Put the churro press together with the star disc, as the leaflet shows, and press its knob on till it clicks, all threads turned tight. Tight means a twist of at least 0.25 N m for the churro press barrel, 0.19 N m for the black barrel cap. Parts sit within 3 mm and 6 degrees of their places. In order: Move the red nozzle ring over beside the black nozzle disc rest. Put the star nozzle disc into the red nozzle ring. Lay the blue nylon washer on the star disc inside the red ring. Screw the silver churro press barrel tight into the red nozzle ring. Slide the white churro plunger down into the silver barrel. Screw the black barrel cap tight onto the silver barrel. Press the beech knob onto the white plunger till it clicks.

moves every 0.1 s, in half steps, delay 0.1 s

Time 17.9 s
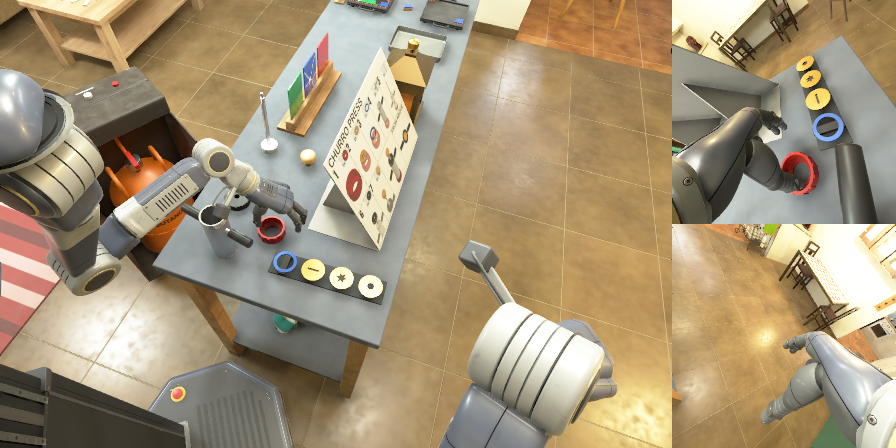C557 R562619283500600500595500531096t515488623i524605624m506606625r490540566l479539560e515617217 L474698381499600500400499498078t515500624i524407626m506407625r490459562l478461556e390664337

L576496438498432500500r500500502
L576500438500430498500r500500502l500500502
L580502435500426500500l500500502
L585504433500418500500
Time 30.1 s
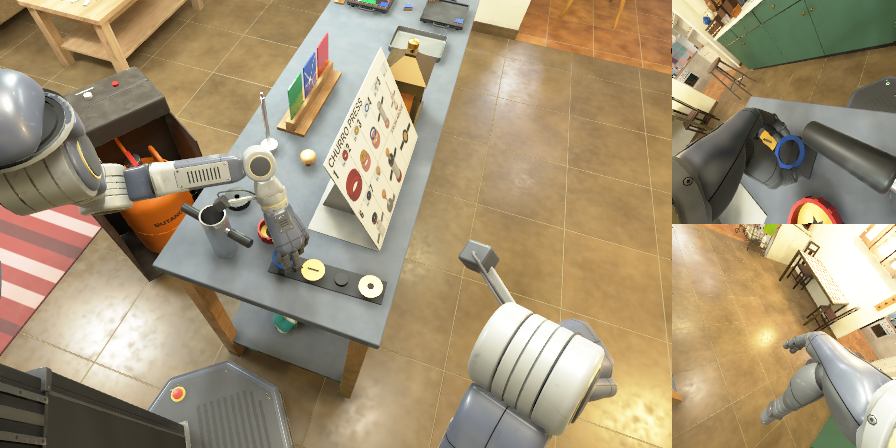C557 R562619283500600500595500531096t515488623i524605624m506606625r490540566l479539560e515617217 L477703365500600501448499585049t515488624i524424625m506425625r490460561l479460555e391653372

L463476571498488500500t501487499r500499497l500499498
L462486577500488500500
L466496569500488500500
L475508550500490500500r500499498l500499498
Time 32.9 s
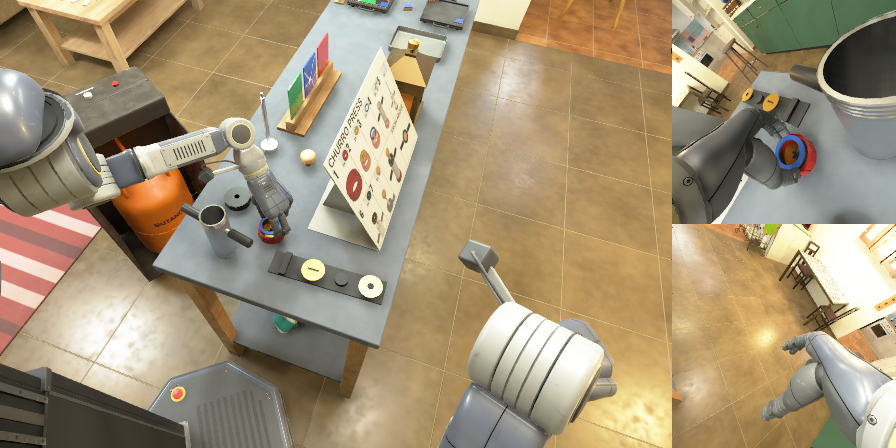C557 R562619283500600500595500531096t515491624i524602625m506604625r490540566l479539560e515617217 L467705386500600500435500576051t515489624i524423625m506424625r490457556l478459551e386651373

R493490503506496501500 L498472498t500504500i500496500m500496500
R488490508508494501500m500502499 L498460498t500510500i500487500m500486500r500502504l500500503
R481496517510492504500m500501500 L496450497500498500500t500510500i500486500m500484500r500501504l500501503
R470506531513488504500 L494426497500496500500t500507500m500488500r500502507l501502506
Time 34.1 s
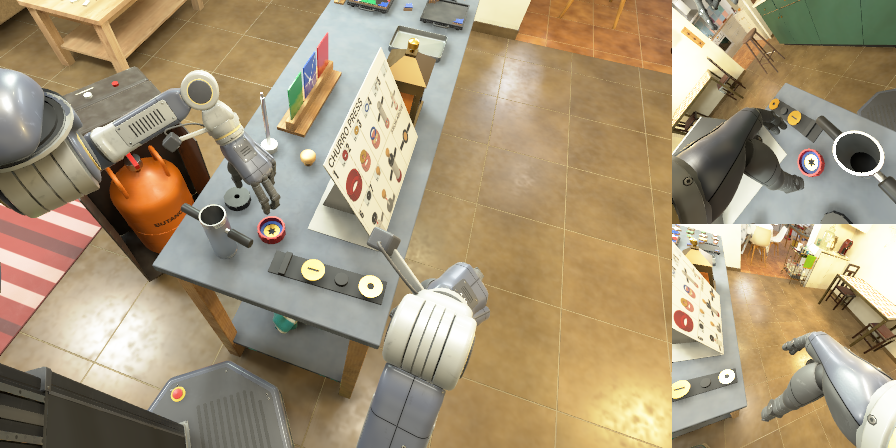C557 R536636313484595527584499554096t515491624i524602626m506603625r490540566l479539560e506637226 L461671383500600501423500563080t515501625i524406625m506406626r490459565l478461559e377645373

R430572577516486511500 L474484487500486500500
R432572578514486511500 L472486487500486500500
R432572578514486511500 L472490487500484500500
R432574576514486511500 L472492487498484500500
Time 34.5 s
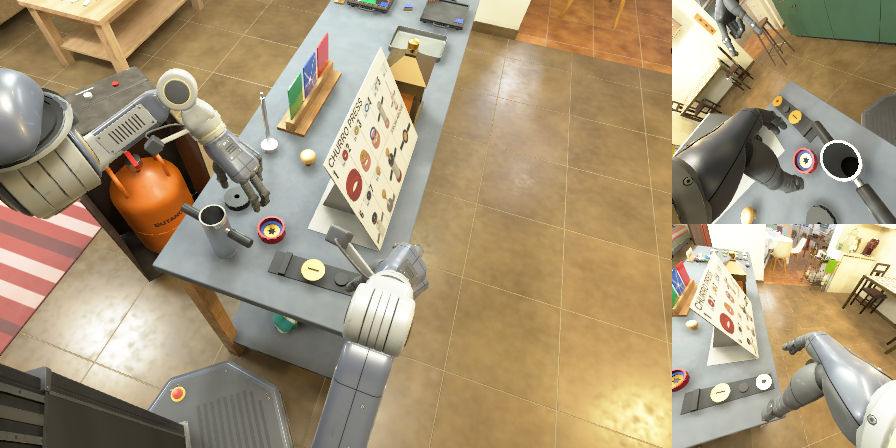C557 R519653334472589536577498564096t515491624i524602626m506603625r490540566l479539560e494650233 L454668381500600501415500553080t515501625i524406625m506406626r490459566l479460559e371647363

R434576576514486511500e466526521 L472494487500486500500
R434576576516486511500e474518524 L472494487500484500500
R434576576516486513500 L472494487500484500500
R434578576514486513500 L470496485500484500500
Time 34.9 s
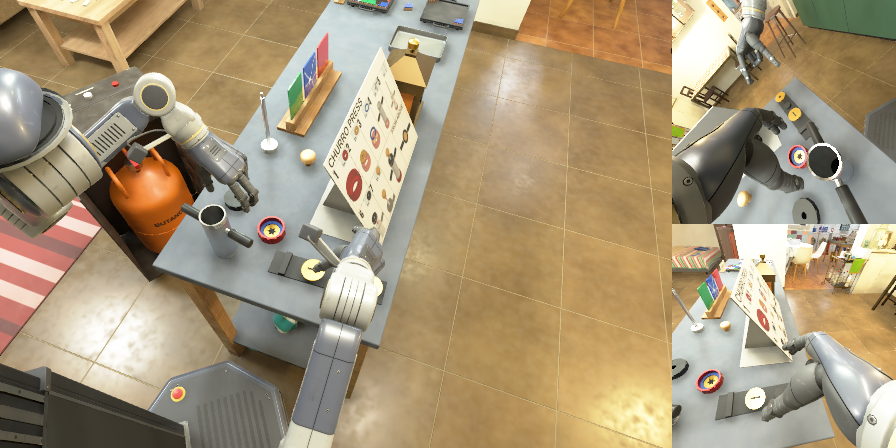C557 R504670351460582541570498572096t515491624i524602626m506603625r490540566l479539560e488655239 L448666378501600501409500542080t515501625i524406625m506406626r490459566l479460559e368649354

R436578576514484513500 L470500485500482500500
R438580575516484515500 L472502487500482500500
R443582569515484517500 L474502487500482500500
R456580555514486515500 L477506490500482502500
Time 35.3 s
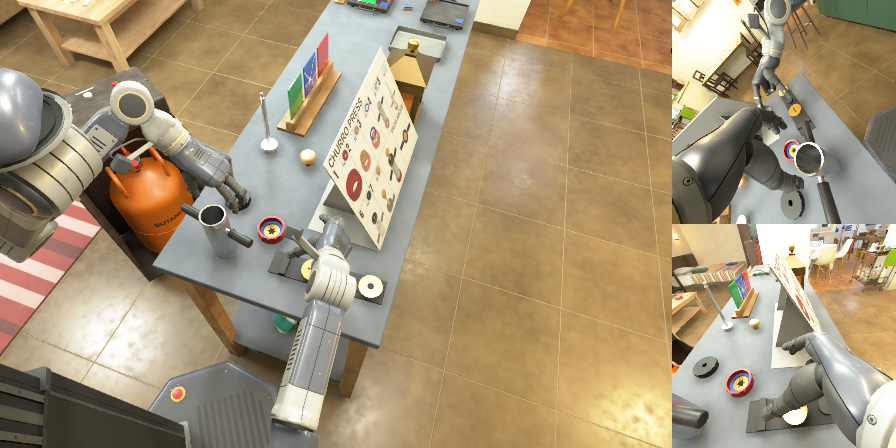C557 R489688368446572543560497580096t515491624i524602626m506603625r490540566l479539560e486654250 L442667376501600501404500529080t515501625i524406625m506406626r490459566l479460559e365649341

R472574542512488512500 L483508491500484502500
R488558524510492510500 L489508492500490500500
R494540509507496505500 L495506495500494500500
R498520500
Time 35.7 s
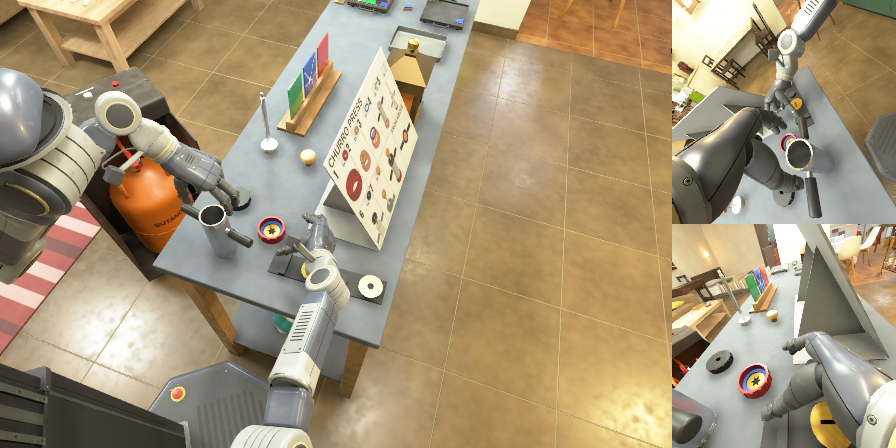C557 R483703376436564543554496584096t515491624i524602626m506603625r490540566l479539560e481654259 L439669375500600501402500519080t515501625i524406625m506406626r490459566l479460559e365650334

L498500498
hold
hold
hold
hold
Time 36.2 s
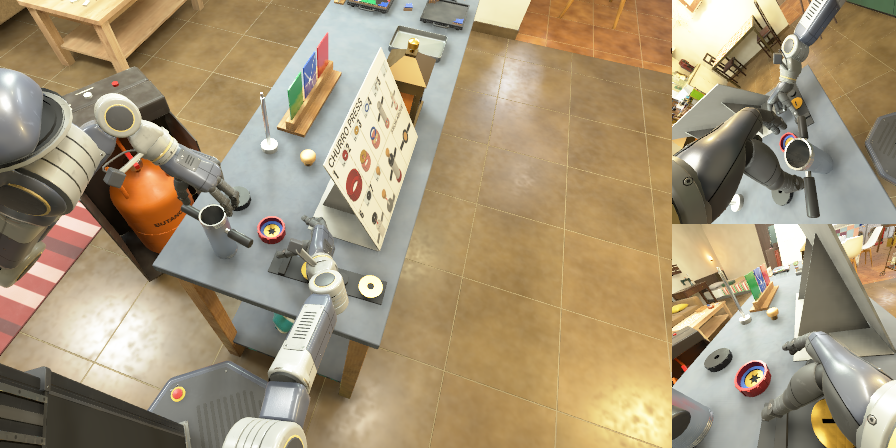C557 R482704376436563544553496584096t515491624i524602626m506603625r490540566l479539560e481654260 L439669375500600501402500519080t515501625i524406625m506406626r490459566l479460559e365650334

R500498498
R502498498
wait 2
R498498498
hold
R492500501t500506501i500497500m500496500 L501506496t500496500i500506500m500505500
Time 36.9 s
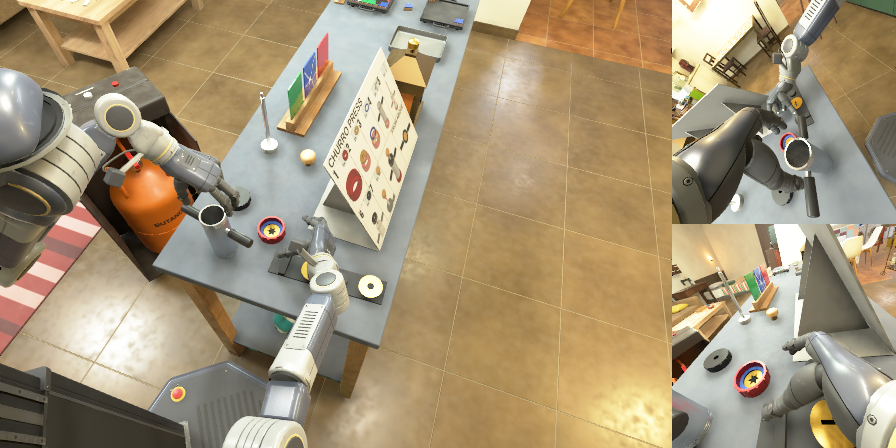C557 R483704377436563544553496584096t515491624i524602626m506603625r490540566l479539560e481654260 L439669375500600501402500519080t515501625i524406625m506406626r490459566l479460559e365649334

R478506508500500502500i500497500 L501520494
R467514517t500505500i500499499m500496500 L501530494498500500500t500496500
R460516521t500503500m500495500 L501532496t500496500i500506500m500505500
R455516525t500503500i500504498 L500530498t500496500m500505500
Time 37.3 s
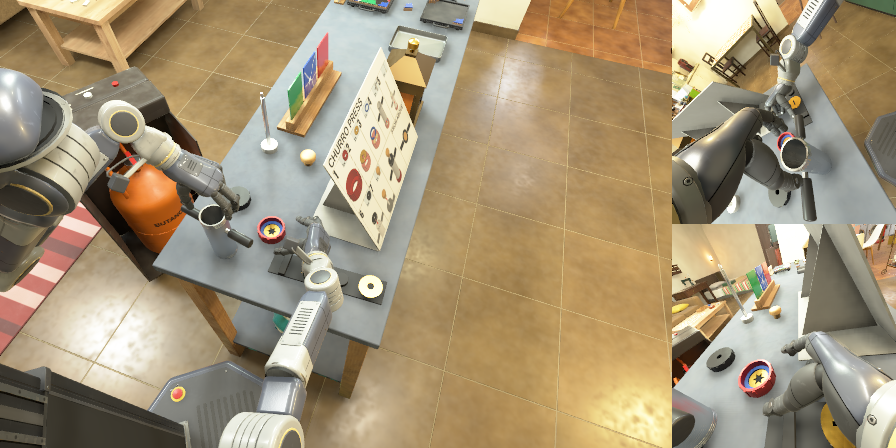C557 R479706379435563543553497585086t515497625i523595627m506599625r490540566l479539560e479653262 L440673374500600500402500519071t515497625i524412625m506411626r490459566l479460559e365650332

R455516525t500504500i500506498m500495500 L498526498t500496500i500505500m500505500
R464514522i500509498m500495500 L499518496t500496500i500505500m500505500
R473510516t500503500m500495500 Lt500496500i500505500m500505500
R483506507t500503500m500495500 Lt500496500i500505500m500505500
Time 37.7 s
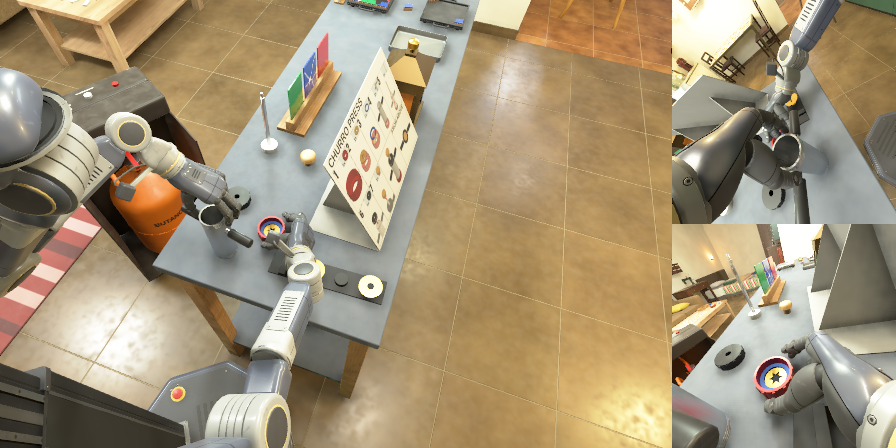C557 R470710384435563543553496585080t515501625i523597627m506594625r490540566l479539560e474653269 L440679374500600500402500519061t515493625i524418625m506416626r490459566l479460559e365649329

Rt500503500m500495500 Lt500496500i500505500m500505500
Rt500503500m500495500 Lt500496500i500505500m500505500
Rt500503500m500495500 Lt500501500i499500500m500505500
Rt500503500m500495500 Lt500493500i499503500m500503499
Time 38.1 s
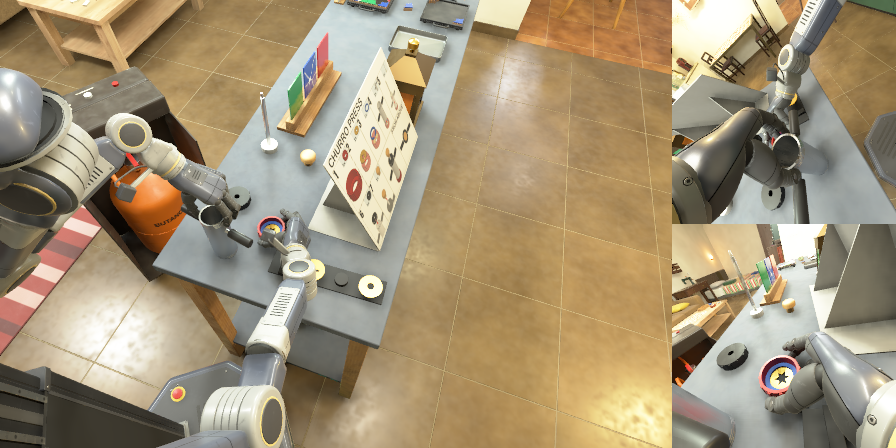C557 R468711386435563544553496584075t515504625i523602626m506587625r490540566l479539560e473652270 L440679374500600500402500519053t515490625i524423625m506422626r490459566l479460559e365649329

Rt500503500m500495500 Lt501476497i499510499m500509497r500500497l500500498
Rt500503500m501500500 Lt503462491i499518496m500516494
Rt500513500i500495502m500494499r500501499l500500499 Lt504459489i498520496m500519494r500500497l501500497
Rt501528497i500487503m500487497r500500497l501500497 Lt504459488i498523494m500521493r500500497
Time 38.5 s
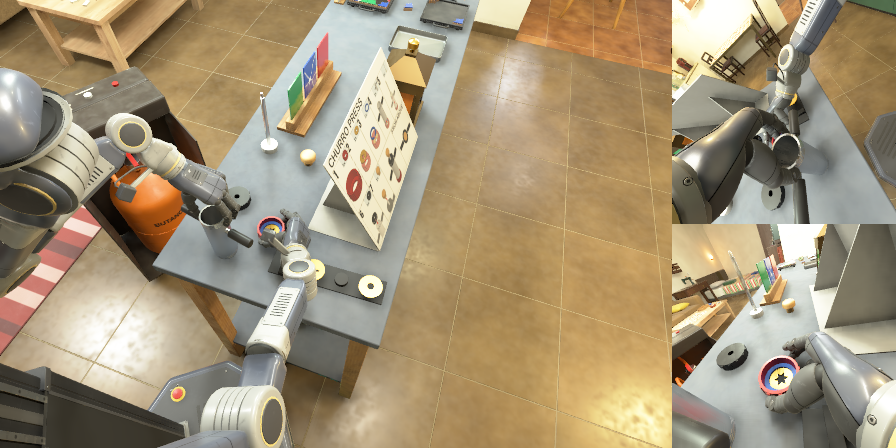C557 R468711386435563544553496584073t515506625i523602625m506584626r490540566l479539560e473652270 L440679374500600500402500519049t515487625i524423626m506423625r490459564l478460558e365649329

Rt502540492i499480503m499479494 Ll501499498
Rt502536492m500478494r500500497l501501497 Lr500500497l500500498
Rt502536491i499487500m500471493r500500497l501501497 Li497522495r500500497l500500498
hold
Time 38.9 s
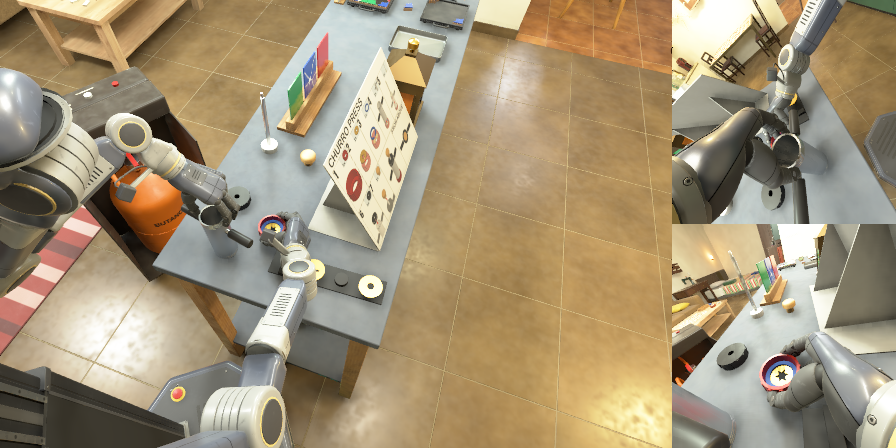C557 R468711386435563544553496584060t516513625i523589628m506587625r490540562l479539556e473652270 L440679374500600500402500519049t515487625i525423625m506424625r490459561l479460555e365649329

Ri500491500r500500497l500500498 L498492498r500499497l500499498
Rt501536490m500471492l500500498 L498478498
Rr500501497l500500498 L504462501500490498500
L511452504500476498500r500499498l500499498
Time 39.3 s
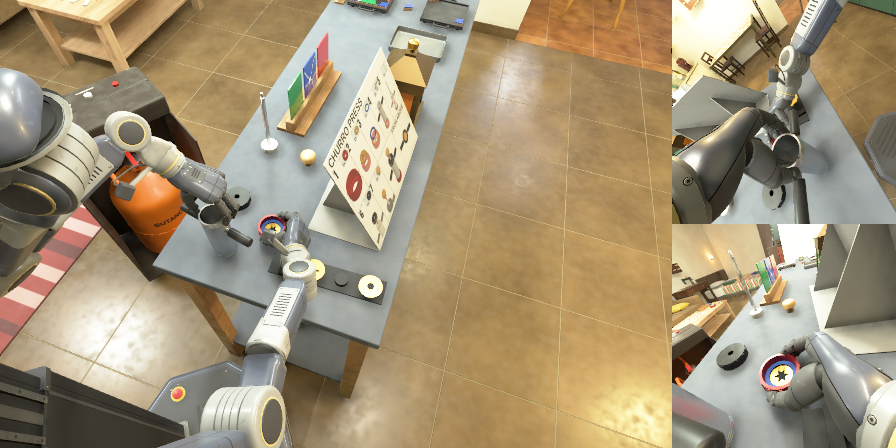C557 R468711386435563544553496584059t517512625i523587628m506586625r490540559l479540553e473652270 L440676374500600499402500518049t515487625i524423625m506424625r490459558l478459553e365650330

R498498498 L529452511500458500500
Rt500536491r500501498l500501499 L551460521500442500500
L570472530502432500500
L581480536500426500500
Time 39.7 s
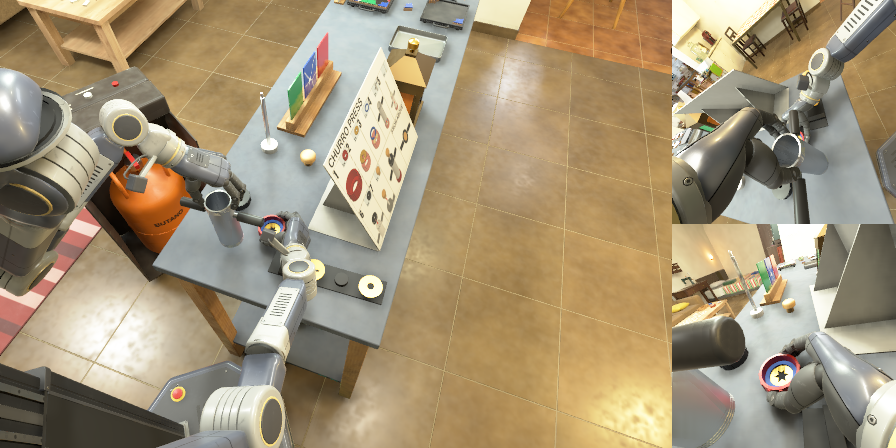C557 R468711386435563544553496584060t516512625i524587628m506586625r490541557l479540552e473652270 L448667378500600500402500483049t515487625i524423625m506424625r490458556l478458551e375657335

Rr499501499l500501499 L579486534500426500500e623556519
L568494530500432500500e622544497
L549502521502444500500e592526485
L527510509502458500500e540510491
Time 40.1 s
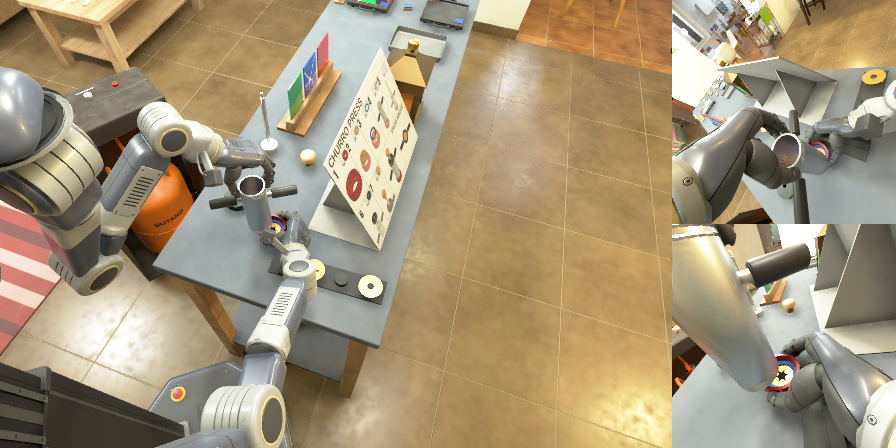C557 R468711386435563544553496584060t516512625i524587628m506586625r490542556l478542551e473652270 L465666386500600499423500436049t515487625i524423625m506423625r490458556l478458551e399666336

L512510502502474500500e506502499
Le500500502
hold
hold
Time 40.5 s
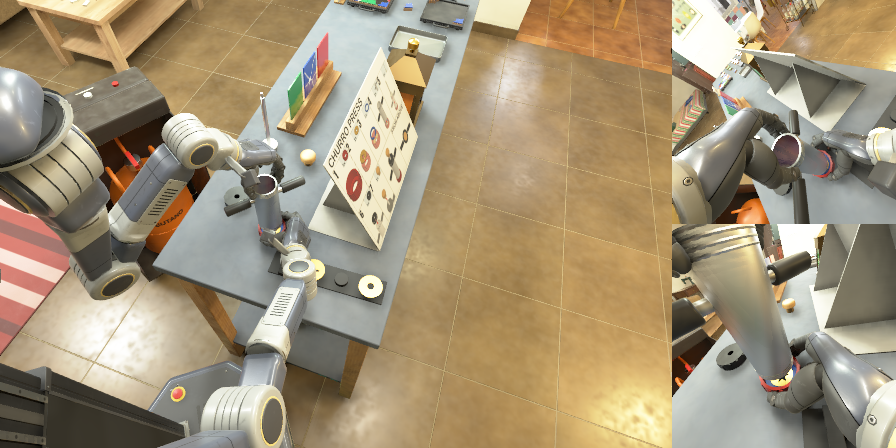C557 R468711386435563544553496584060t516512625i524587628m506586625r490542556l478542551e473652270 L467668387500600500435500424049t515487625i524423625m506424625r490458556l478458551e399666336

hold
L499498496
hold
L498508498
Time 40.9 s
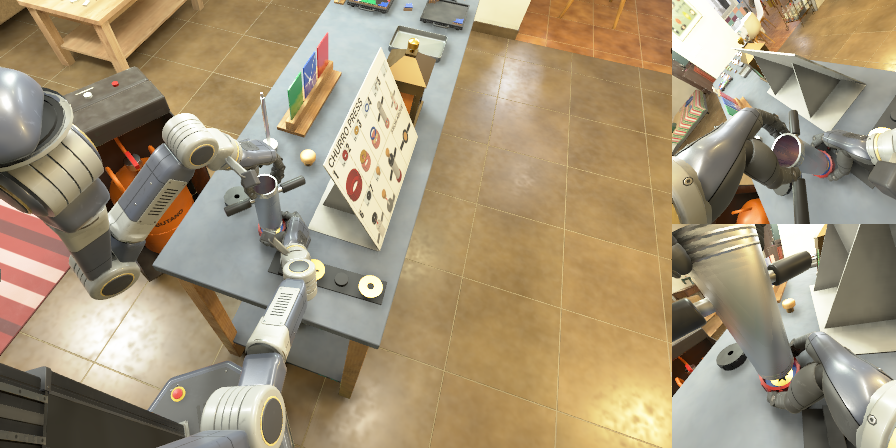C557 R468711386435563544553496584060t516512625i524587628m506586625r490542556l478542551e473652270 L467668387500600500435500424049t515487625i524423625m506424625r490458556l478458551e399666336

L498520498
L496524497
L496522499
L496512497
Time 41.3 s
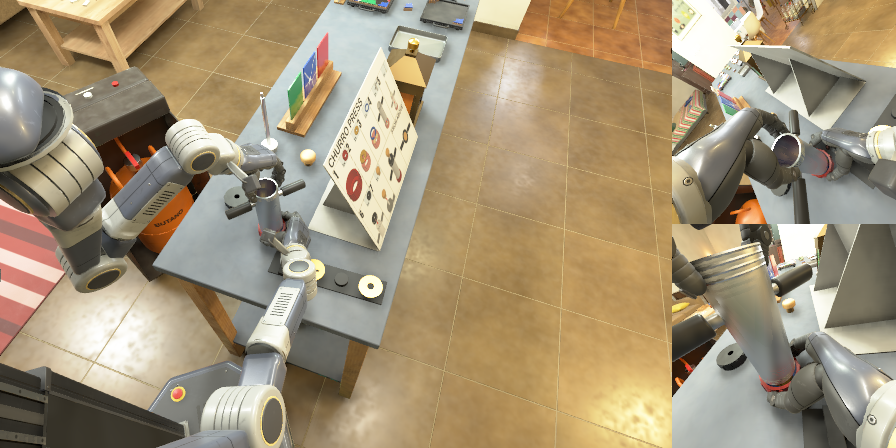C557 R468711386435563543553496584060t516512625i524587628m506586625r490542556l478542551e473652270 L467672387500600500435500424049t515487625i524423625m506424625r490458556l478458551e390663339

L499504496
hold
hold
L498502498500520500500
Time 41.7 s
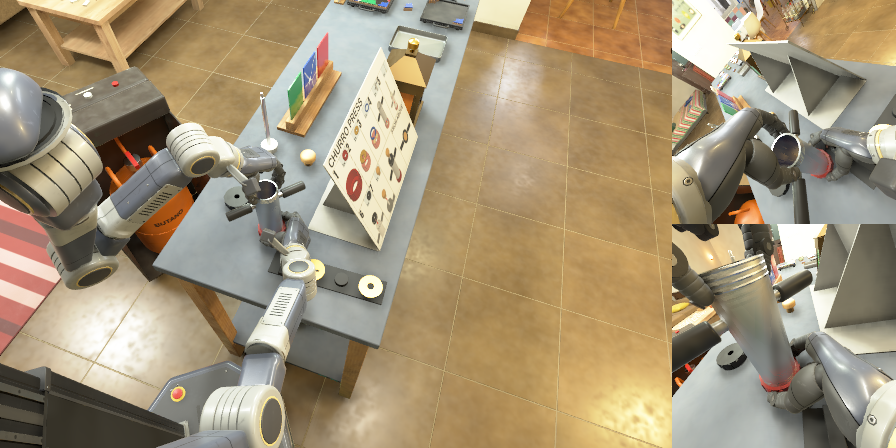C557 R468711386436563544553496584060t515512624i524587628m506586625r490542556l478542551e473652270 L467673387500600500435501424049t515487624i524423625m506423625r490458556l478458551e390663339

L498502498500542500500t504464491i498520496m499518495r500499500
L498504498500564500500t503468492i498518496m499516495e482494519
L499506496500584502500t503470493i499517496m499515496
L497506495500598502500t502472494i499516497m500514497e474478571
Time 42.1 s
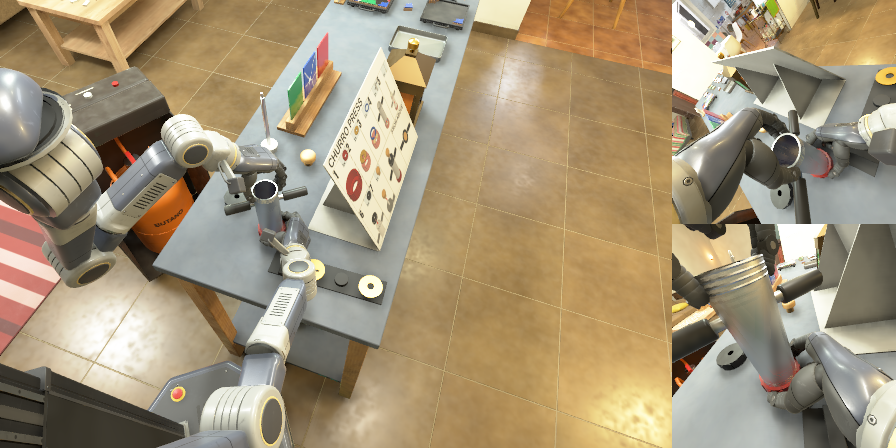C557 R468711386435563544553496584060t515512624i524587628m506586625r490542556l478542551e473652270 L467673387500600500416500445049t516487625i524423625m505424625r490457556l478458551e388663341

L497504495500606500500t501473495i499515497m500513497
L496504497498608500500t501474495
L496504497498608500500t501475496i499514498
L497502495500608498500t501476496m500512498e516446606
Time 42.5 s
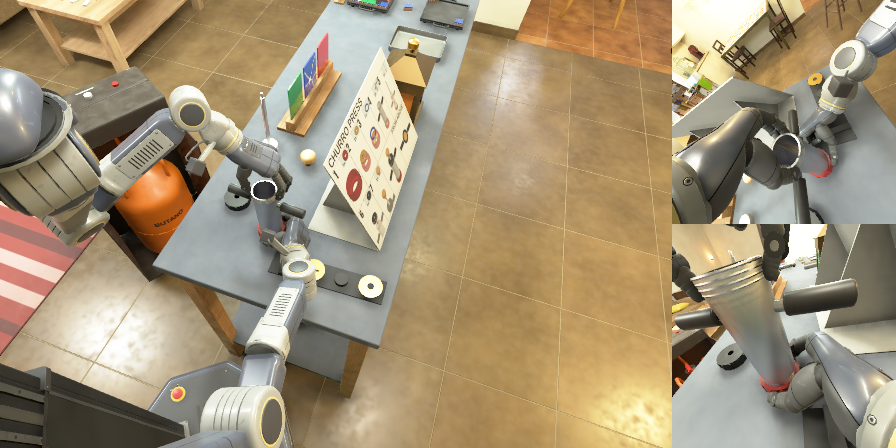C557 R468711386436563544553496584060t515512624i524587628m506586625r490542556l478542551e473652270 L467673387500600500404500528049t515487624i524423625m505424625r490457556l478458551e382651368

Rt502537491m499472493r500501500 L497502495500608498500
L497502495500608500500
L497502495500608500500i499513498
L497502495500602500500
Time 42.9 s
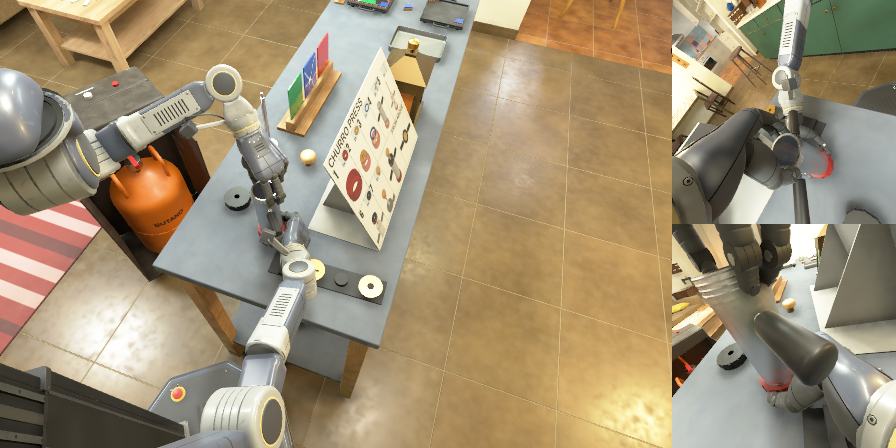C557 R468711386435563544553496584060t515512625i524587628m506586625r490543556l478542551e473652270 L467673387500600500453500588049t515488624i524423625m505424626r490457556l478458551e391639388

L496502497500592500500t502476496e566464550
L496502497500572500500
L496502497500552500500
L496500497500528500500
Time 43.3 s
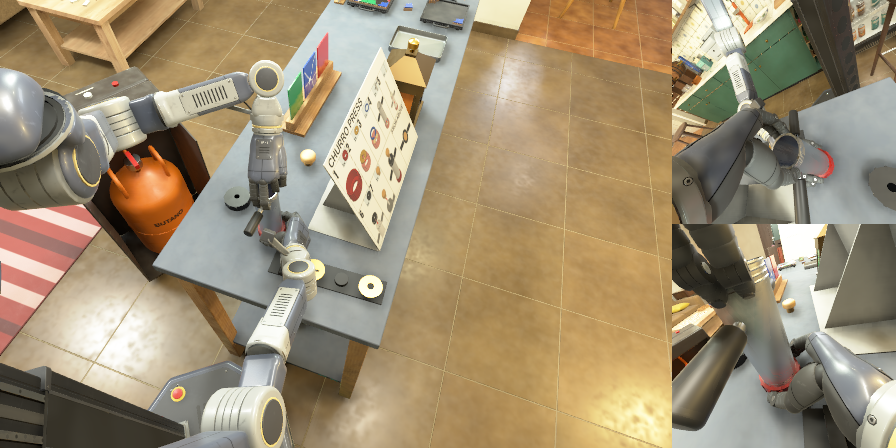C557 R468711386435563544553496584060t515512625i524587628m506586625r490543556l478542551e473653270 L467673387500600500507500600049t515488624i524423625m505424626r490457556l478458551e400634395

hold
L496502497500504502500
hold
hold
